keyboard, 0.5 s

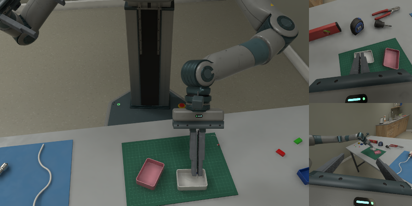R -321 434 817, 87 28 -40, -48 35 -80, 128. L 117 679 440, 1 79 -61, -100 1 0, 4. Camera 731, 0 70 72, 100 -1 0

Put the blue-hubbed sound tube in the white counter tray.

L> f26 e1 x4
